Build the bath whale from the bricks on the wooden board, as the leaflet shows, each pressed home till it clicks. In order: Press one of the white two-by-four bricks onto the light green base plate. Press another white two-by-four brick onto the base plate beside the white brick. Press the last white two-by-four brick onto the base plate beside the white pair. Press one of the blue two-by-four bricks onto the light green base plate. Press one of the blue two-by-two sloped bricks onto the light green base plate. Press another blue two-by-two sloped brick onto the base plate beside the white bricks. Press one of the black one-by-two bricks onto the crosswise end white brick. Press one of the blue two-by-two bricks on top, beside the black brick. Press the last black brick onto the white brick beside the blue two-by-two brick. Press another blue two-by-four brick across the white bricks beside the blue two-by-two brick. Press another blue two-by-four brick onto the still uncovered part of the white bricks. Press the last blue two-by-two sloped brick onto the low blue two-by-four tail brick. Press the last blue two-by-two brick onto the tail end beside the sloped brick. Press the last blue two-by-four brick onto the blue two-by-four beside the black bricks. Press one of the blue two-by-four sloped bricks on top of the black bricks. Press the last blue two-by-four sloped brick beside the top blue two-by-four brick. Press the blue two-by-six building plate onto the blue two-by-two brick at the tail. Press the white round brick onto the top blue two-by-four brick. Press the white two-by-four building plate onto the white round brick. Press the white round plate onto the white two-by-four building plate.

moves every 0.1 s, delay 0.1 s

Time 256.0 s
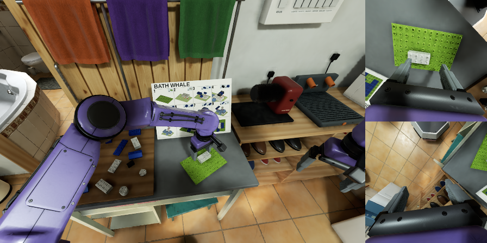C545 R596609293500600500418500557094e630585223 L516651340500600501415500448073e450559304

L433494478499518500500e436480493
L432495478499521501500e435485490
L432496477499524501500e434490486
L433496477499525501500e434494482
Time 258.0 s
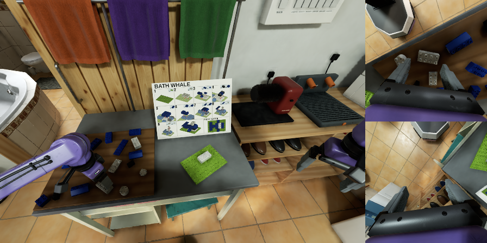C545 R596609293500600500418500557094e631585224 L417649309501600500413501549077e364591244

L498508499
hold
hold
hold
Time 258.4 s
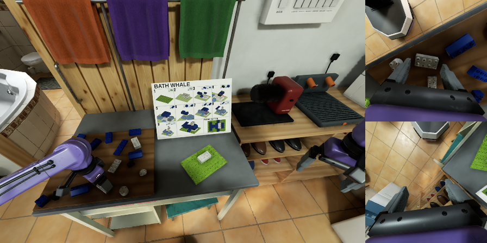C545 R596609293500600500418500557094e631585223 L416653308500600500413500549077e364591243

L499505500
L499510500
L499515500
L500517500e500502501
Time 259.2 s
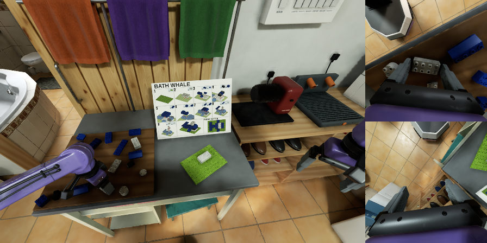C545 R596609293500600500418500557094e631585223 L415660308500600499413500549077e364591244

hold
L500500500500500500460
L500500500500500500460
L500500500500500500460
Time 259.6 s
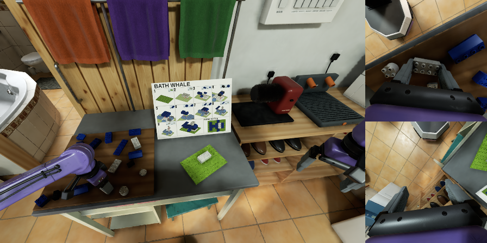C545 R596609293500600500418500557094e631585223 L415660308500600500413500549063e364591244

L500500500500500500490
L500500500500500500490
L500500500500500500490
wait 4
L500491500
L501482500
L505472501
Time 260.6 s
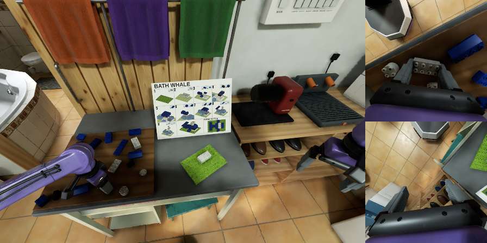C545 R596609293500600500418500557094e631585223 L415659308500600500413500549063e364591244

L512469502500499500500
L527471507500496500500
L542477511500493500500
L555485515500490500500e526409568
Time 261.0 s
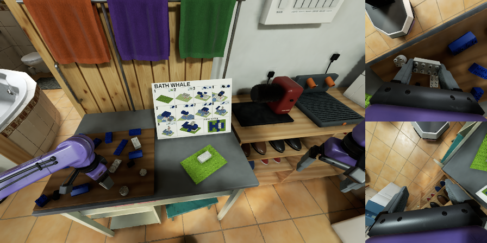C545 R596609293500600500418500557094e631585224 L420649310500600500412500547063e364587247

L564491517500487500500e541419573
L569496517500484499500e551439571
L571498517501481499500e557454566
L571499517501478498500e561466558
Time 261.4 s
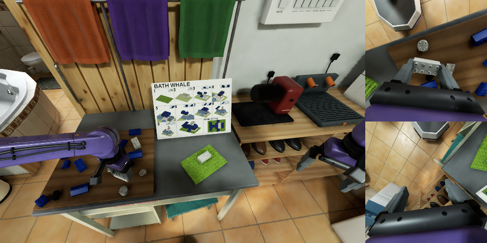C545 R596609293500600500418500557094e630585223 L440646315498600499406499534063e374559269

L571499517501476498500e563474551
L571499517500475498500e565480544
L571498517500475499500e566484538
L571498517500474499500e567490533
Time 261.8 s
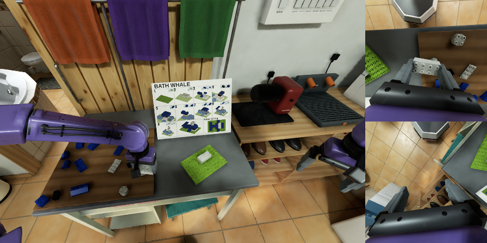C545 R596609293500600500418500557094e631585223 L462646320499600500400499508063e395549287

L571498517501474499500e567494527
L570499517501474499500e567498522
L570499518501474499500e566501517
L570498518501476499500e566505514
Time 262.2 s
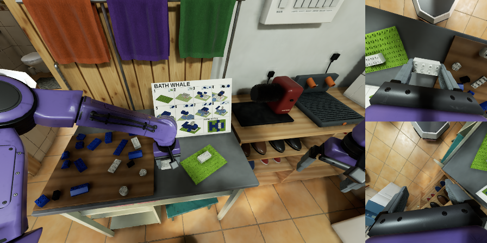C545 R596609293500600500418500557094e631585223 L485645325499600499402499479063e417546297

L570498518501477499500e565509510
L570499518501480499500e564514507
L570501517501482499500e562519504
L566504517501486499500
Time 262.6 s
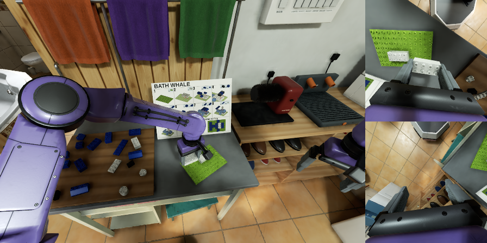C545 R596609293500600500418500557094e631585223 L507645331499600500411499455063e439548301

L560509515501489499500
L545516512500493499500
L530521508
L515521505501498499500
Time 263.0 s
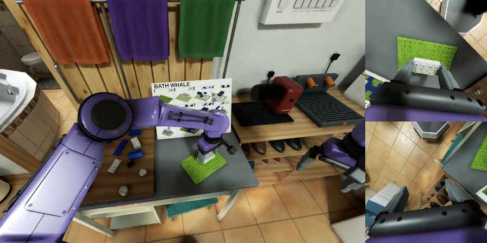C545 R596609293500600500418500557094e630585223 L526648335499600499416499445063e457556301

L505518503
L501512502
L500507501
hold
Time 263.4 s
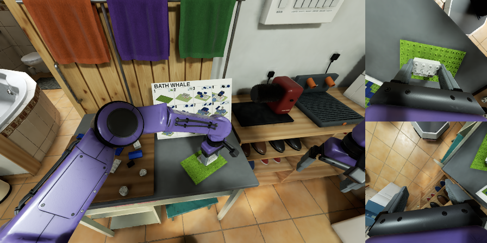C545 R596609293500600500418500557094e631585223 L529654336500600500417500444063e462561301

hold
L499501500
hold
hold
L500500500
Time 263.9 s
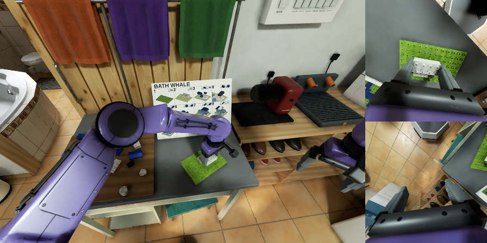C545 R596609293500600500418500557094e630585223 L528655336500600500417500444063e462562301

L500501500
L500503500
L500507499
L500510499e500508502
L499511500
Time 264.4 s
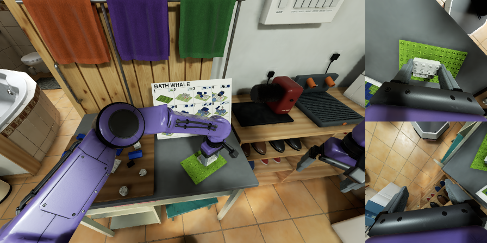C545 R596609293500600500418500557094e630585223 L528656336500600500417500444063e462563301

L498511502
L498509502
L499509501
L500508500
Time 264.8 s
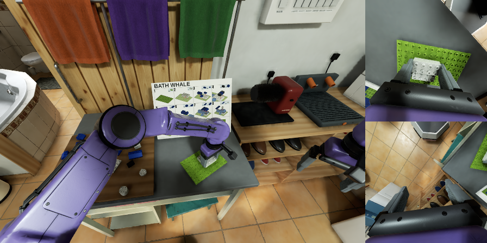C545 R596609293500600500418500557094e631585223 L528659336500600500417500444063e462565302

L500510500
L500512500
L500516500
L500514500
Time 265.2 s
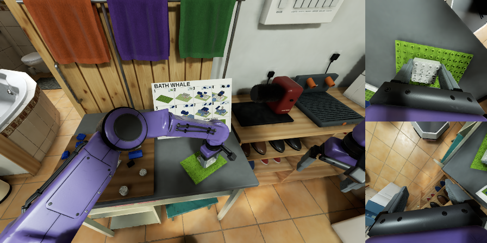C545 R596609293500600500418500557094e631585224 L528661337500600501417501444063e463566302

L500507500
L500501500
L500500500
hold
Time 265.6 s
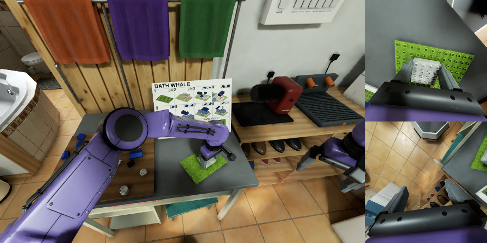C545 R596609293500600500418500557094e631585224 L528661337501600501417501444063e463566302

hold
hold
L499500499499500501510
hold
hold
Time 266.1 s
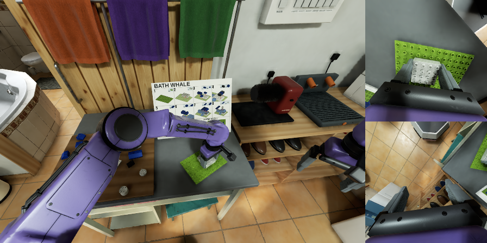C545 R596609293500600500418500557094e631585223 L528661336500600501417501444073e463566302

L500500500
L500495500
L500486500
L496477501500502500500e490486500
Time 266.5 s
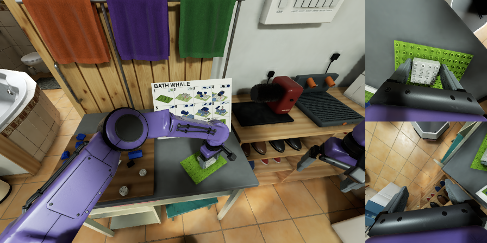C545 R596609293500600500418500557094e630585223 L528660336500600500417500444073e463565301

L489471503500505500500e483483502
L478472506500510500500
L467476510500516500500
L458483512500521500504
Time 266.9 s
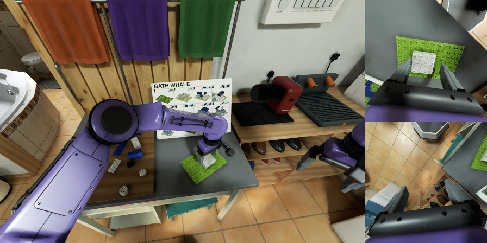C545 R596609293500600500418500557094e630585223 L523651338500600500412500452073e456560302

L453488514500524500500
L451492514500525500500e453496506
L450494514499526500500
L450496514499526500500
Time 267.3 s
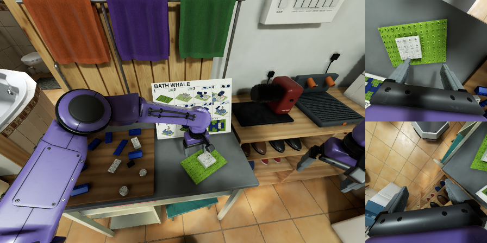C545 R596609293500600500418500557094e630585223 L509648342500600501403500474077e445557304

L449497515499526500500
L450497515500525500500e457503499
L450496514500525500500e458505498
L450496514500525501500e459507496
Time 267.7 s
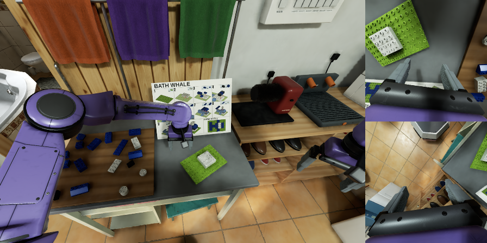C545 R596609293500600500418500557094e631585223 L493647347501600500400501503077e430557305

L450496514500525501500e460507494
L450497514500525501500e462508493
L450497514500525500500e464508492
L450497514500526500500e465510491
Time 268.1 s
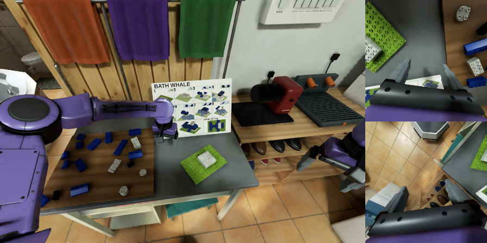C545 R596609293500600500418500557094e631585223 L477646352500600500405500531077e417560303

L450496515500526500500
L450496515500526500500
L450497514500525500500
L450498514500525501500
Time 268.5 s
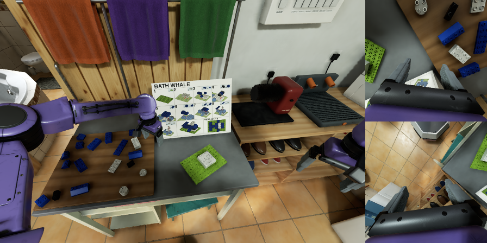C545 R596609293500600500418500557094e631585223 L460644357501600500418500558077e406563300

L450499514500525501500e476512489
L451502514500524501500e478515490
L454508514500523500500
L462515511500518500500
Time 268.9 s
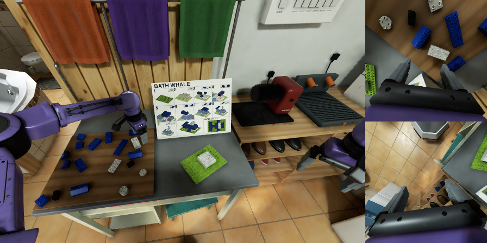C545 R596609293500600500418500557094e631585223 L444644362500600500437500578077e397566296

L475523507500512500500
L487523503
L496518501
L499510501
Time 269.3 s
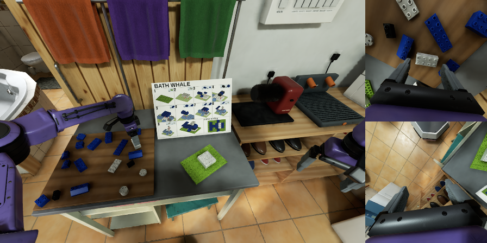C545 R596609293500600500418500557094e631585223 L436651364500600500449501586077e394572295

hold
L500502500
hold
hold
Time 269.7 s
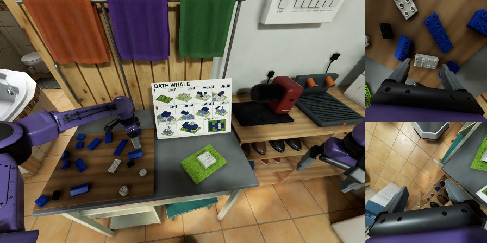C545 R596609293500600500418500557094e631585223 L436653364500600500449500586077e395572296

hold
L500504500
L500509500
L500515500
L500518500
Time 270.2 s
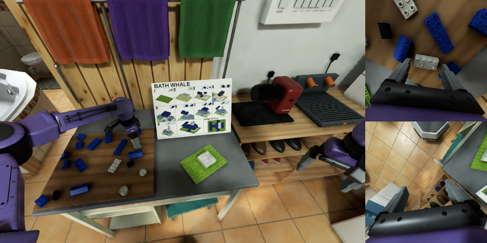C545 R596609293500600500418500557094e631585223 L436655364500600500449500586077e395573296

L500516500
L500512500
L500507500
hold
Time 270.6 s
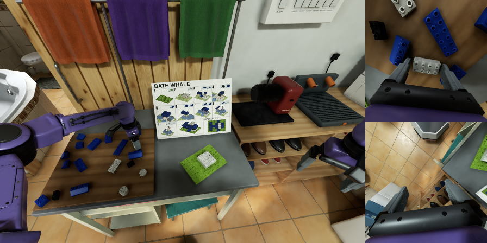C545 R596609293500600500418500557094e631585223 L436659364500600500449500586077e396574297

hold
L500500500500500500460
L500500499500500500460
L500500499500500500460
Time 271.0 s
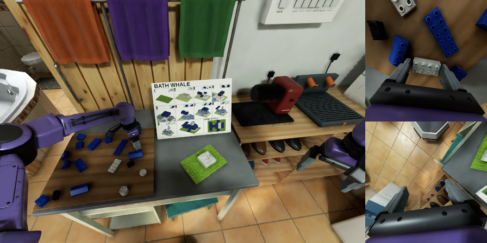C545 R596609293500600500418500557094e631585223 L436660364500600500449500586063e396575297

L500500500500500500490
L500500500500500500490
L500500500500500500490
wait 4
L500491500
L500482500e496495497
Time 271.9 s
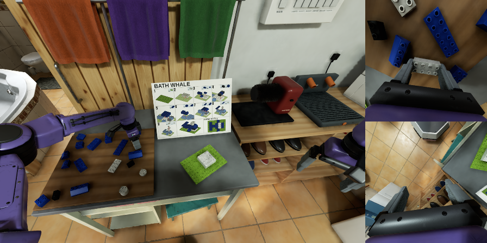C545 R596609293500600500418500557094e631585223 L436660364500600500449500586063e396575297

L504472499e496491496
L511469498
L526472496
L541477494
